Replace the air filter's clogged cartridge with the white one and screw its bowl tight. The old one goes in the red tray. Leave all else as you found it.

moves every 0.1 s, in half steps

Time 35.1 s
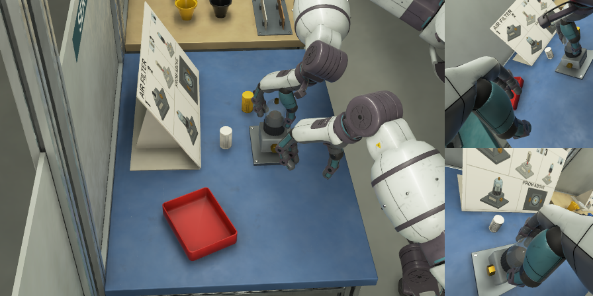C545 R540788569500600498429502570060t521517653i530598655m506598655e578719666 L553758498500600500588500453060t521483653i530402655m506402654e630755398

R498496502506620500500e488418380
R500498502506620500500e496428388
R500498504504620500500e497450408
R498498506502620498500e493480436
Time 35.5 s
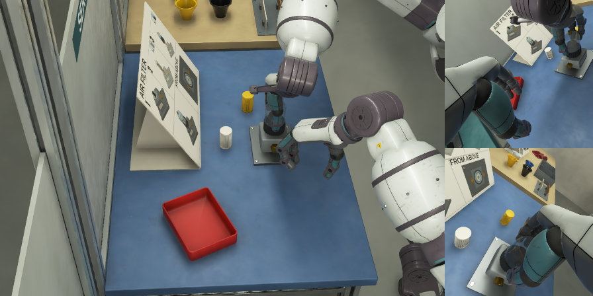C545 R540787570499600499504501600060t521517653i530598655m506598655e577704645 L554758498500600500588500453060t521483653i530402655m506402654e630755398

R500498504502620498500
R500500506502620498500i500499500m500499500e489514483
R500500504500598498500t500504500i500496500m500496500
R500500502500564498500t500507500i500493500m500492500
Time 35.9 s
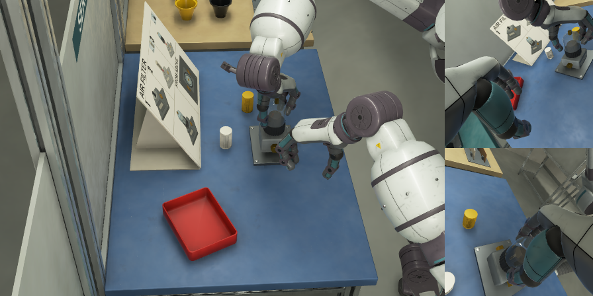C545 R540787571499600500570501572057t522519653i530596655m506596655e575706641 L553758498500600500588500453060t521483653i530402655m506402654e630755398

R500498502500532498500t500510500i500490500m500490500
R502500500t500510500i500495500m500494500
Rt501506499i500496499m500498499
R500500498t502520496i500488497m500494497
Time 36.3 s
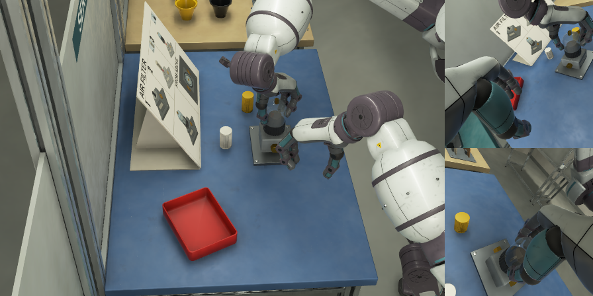C545 R540787571500600500576500565049t522523653i530592655m506593655e575707642 L554758498500600500588500453060t521483653i530402655m506402654e630755398

R500500498500472498500t503532492i500479495m500489496e500496492
R498498496500428500500t503534491i499478494m500488496
R500496496500394500500t503535490i499475494m501485496e506488500
R500496496500382500500e513482511
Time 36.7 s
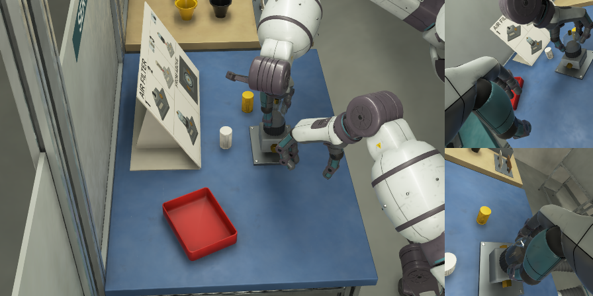C545 R540787570500600500534500594046t523525653i530591654m505592654e575706641 L554758498500600500588500453060t521483653i530402655m506402654e630755398

R500494496500380500500t502534490
R500494494500380502500t502535490e520486545
R502494496500380502500
R502494496500380502500e532492582
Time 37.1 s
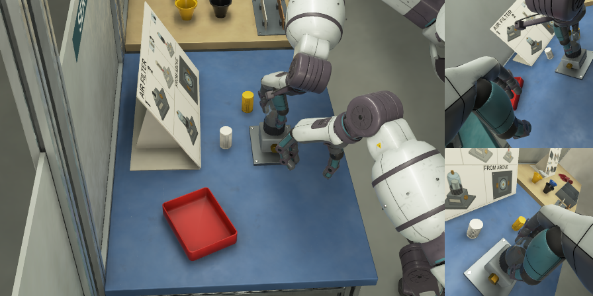C545 R540787570501600500453500588046t522525653i530591655m505592655e579704649 L554758498500600500588500453060t521483653i530402655m506402654e630755398

R502492496500380502500
R502492496498380502500e544514614
R502492498498382500500e546532624
R502492500498386500500e548546624
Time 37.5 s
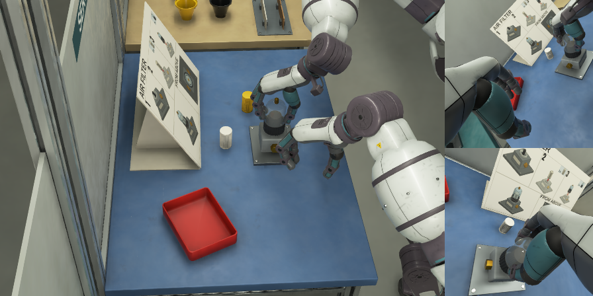C545 R540787569501600502403500525046t521525653i530591655m505592655e586706670 L554758498500600500588500453060t521483653i530402655m506402654e630755398

R502490500496392500500t503534491i499477494m501486496e548558620
R502490500496398500500e547556606
R502490500496404500500t503533491i500478495m501487496e541558588
R502496502496412498500i500479495e532556568
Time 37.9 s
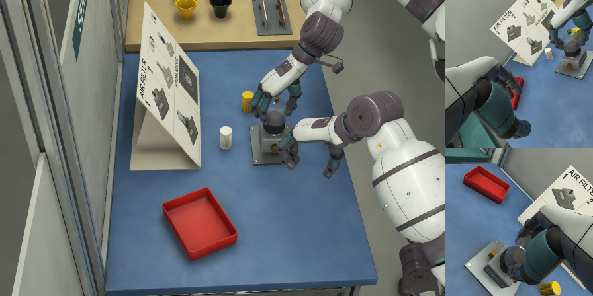C545 R541785569499600502410500456046t521525653i530590655m506592655e594717690 L554758498499600500588500453060t521483653i530402655m506402654e630755398

R500500504496420498500t503532491
R500502504496424498500
R500500502498440498500
R500500502498458496500e499528510
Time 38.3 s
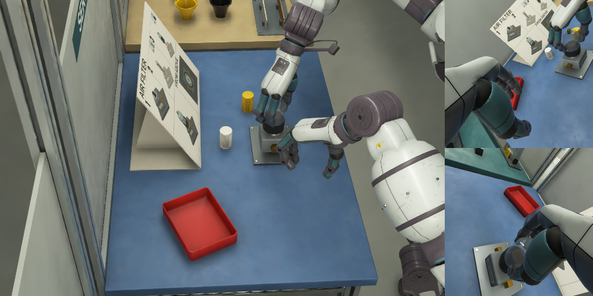C545 R541785569499600501440500420046t521524653i531590655m506592655e597727698 L553758498500600500588500453060t521483653i530402655m506402654e630755398

R500500500498480496500
hold
hold
R502500500500500500500
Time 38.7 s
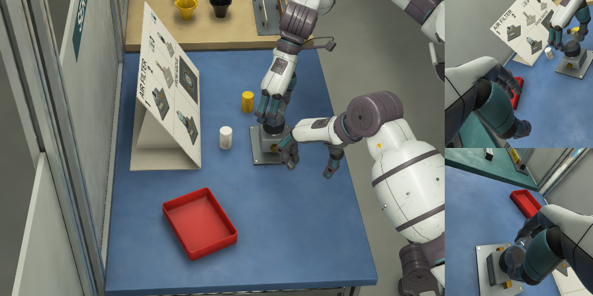C545 R541785569500600500445500416046t521524653i531590655m506592655e597728698 L554758498500600500588500453060t521483653i530402655m506402654e630755398

hold
R500488500
R500464500
R500438500
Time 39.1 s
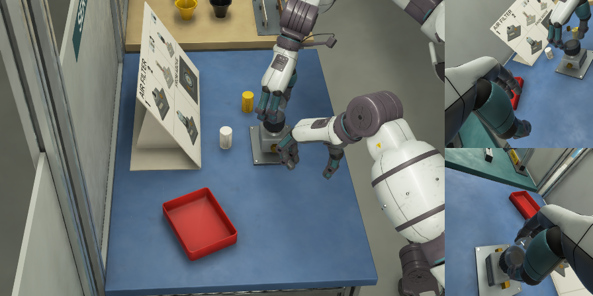C545 R541781569500600500445500416046t521524653i531590655m506592655e597728698 L553758498500600500588500453060t521483653i530402655m506402654e630755398

R502418500
R501418512500504498500e508486502 L499502510500498500500
R496426538500512498500e521496519 L494508534500496500500
R492452571500520500500 L487514563500492500500
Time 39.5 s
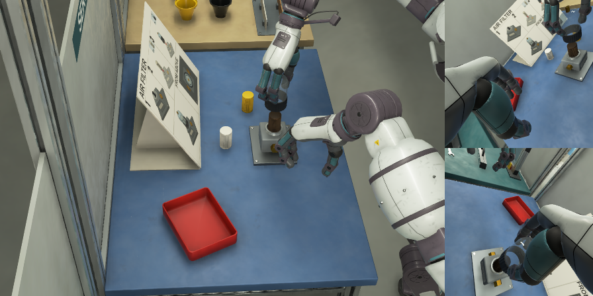C545 R541766574500600500441500419046t521524653i531590655m506592655e600725699 L553759502500600500589500455060t521483653i530402655m506402654e628755399

R489474597500528500500 L480518589500488500500
R492494609500532500500 L479522603500486500500e390494552
R492500613500534500500 L477522607500484500500e385488562
R492500611500534500500e561534555 L479522607500484500500e383486568
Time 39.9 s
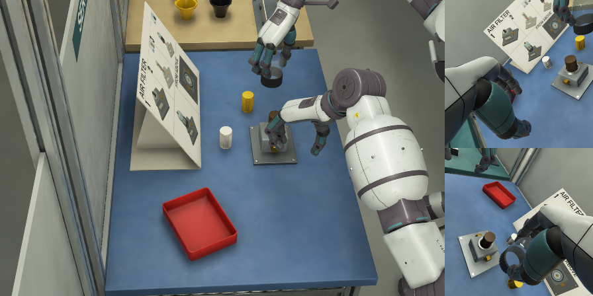C545 R539764596500600499425500434046t521524653i531590655m506592655e612727711 L548763522500600500593500464060t521483653i530402655m506402654e607754408

R490498611502532500500 L479522607500484500500e388488576
R490502609502532500500t504533491 L479524607500486502500
R491500605502532500500 L477522607498486502500
R495500590500528500500 L479522607498486502500
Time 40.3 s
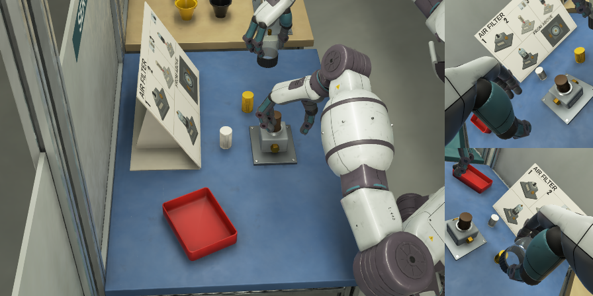C545 R537764617500600500412500453046t522524653i531590655m506591655e625733720 L544768544500600500597500474060t521483653i530402655m506402654e585752425

R496498570502520500500 L479522607500484500500e407488605
R494500544502514500500 L479524605500484500500e419486600
R497500520 L479522599500486502500
L482520587500488502500
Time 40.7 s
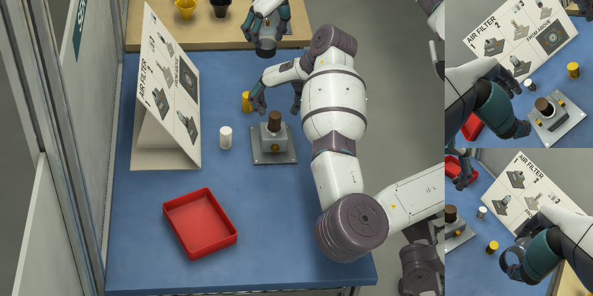C545 R536764625500600500408500460046t522524653i531590655m506591655e630735723 L540772564500600500599500485060t521483653i530402655m506402654e568750446

L487516567500490502500
R500498498 L492508544
L497502520
hold
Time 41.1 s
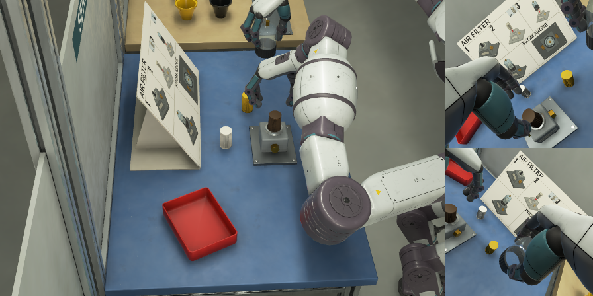C545 R536764625500600500408500460046t522524653i531590655m506591655e630735723 L539774572500600500599500488060t521483653i530402655m506402654e561750457

L500500498
L500500498500498500500
hold
L500500502500500500500
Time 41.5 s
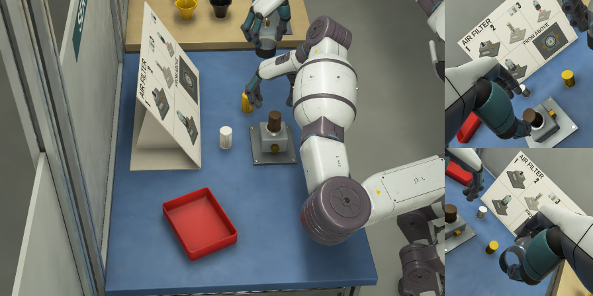C545 R536764625500600500408500460046t522524653i531590655m506591655e630735723 L539774572500600500599500489060t521483653i530402655m506402654e561750457

L500502500t500498500i500502500m500501500
L500520498t500495500i500505500m500505500
L500540498i500505500e503514488
L498558498t500495500i500504500m500505500
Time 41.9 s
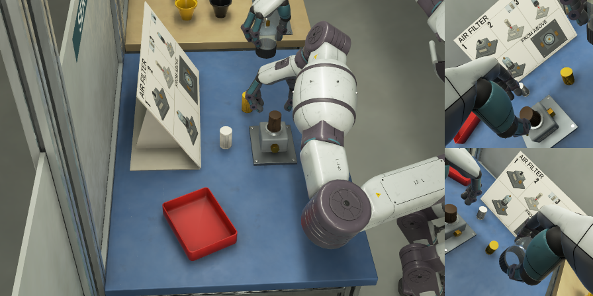C545 R536764625500600500408500460046t522524653i531590655m506591655e630735723 L539779572500600500599500488052t521478653i530406655m506406654e561751456

L498562498i500503499m499500500
L500558498t500501500i500502500m500501500
L500546498t500498500i500505500m500503500
L500526498t500496500m500505500
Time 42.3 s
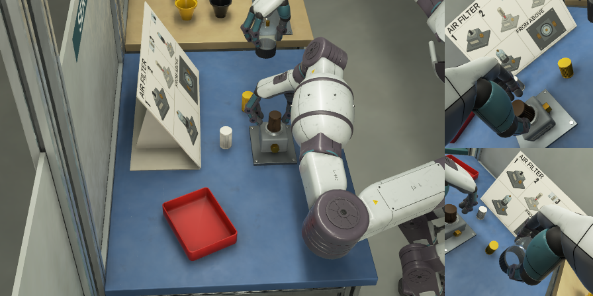C545 R536764625500600500408500460046t522524653i531590655m506591655e630735723 L538789572500600500599500488047t522477653i530411655m506409654e562757454

Li500505500
L502502500t500496500i500506500m500504500
Lt500501500m500504500
L500500500i500506500m500504500
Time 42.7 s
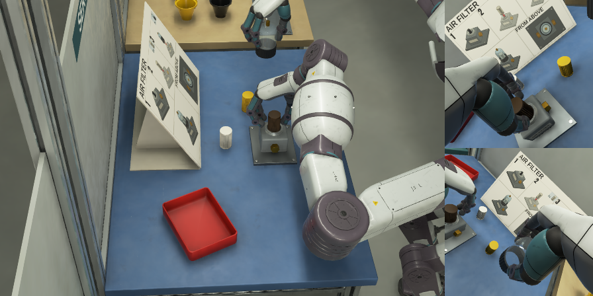C545 R536764625500600500408500460046t522524653i531590655m506591655e630735723 L539790572500600500599500488038t522474653i530417655m506414654e562758454

Li500506500m500504500
Li500506500m500504500
Li500506500m500504500
Li500506500m500504500
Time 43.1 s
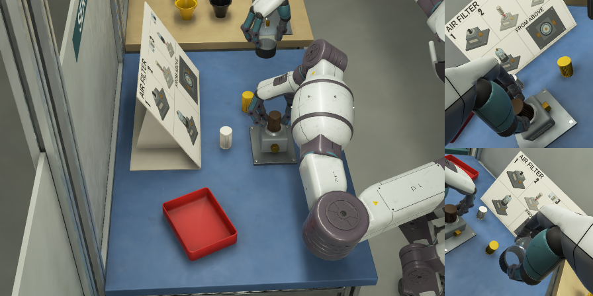C545 R536764625500600500408500460046t522524653i531590655m506591655e630735723 L538790572500600500599500488033t521475653i530424655m506419654e562758454

Li500506500m500504500
Li500506500m500504500
Li500501499m500504500
Lm500505500
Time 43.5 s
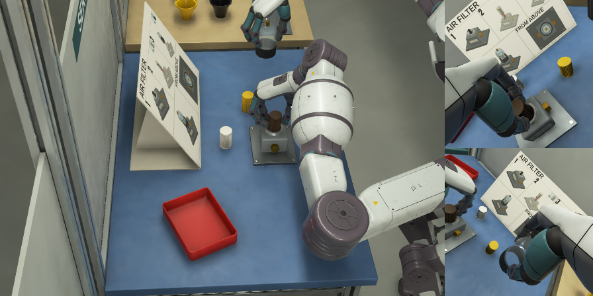C545 R536764625500600500408500460046t522524653i531590655m506591655e630735723 L538790572500600500599500488030t521476653i530427655m506424654e562758454

Rt502533491i498478494 Lm500505500
Lm500505500
Lm500505500
Lm500505500
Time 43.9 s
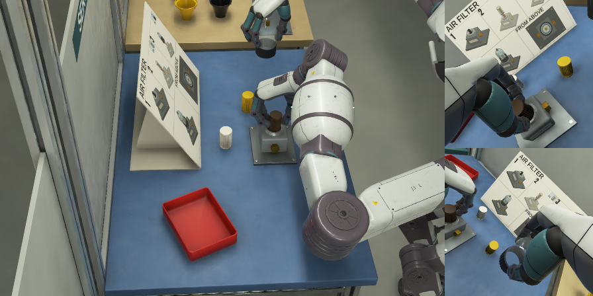C545 R536764625500600500408500460046t522524653i529591655m506591655e630735723 L538790572500600500599500488028t521476653i530426654m506430654e562758454

L500498500m500505500
L500490500i501500500m500505500
L500476500t500491499i500503499m500500499
Rt502534490 L500458500t500485498i500506498m500501498
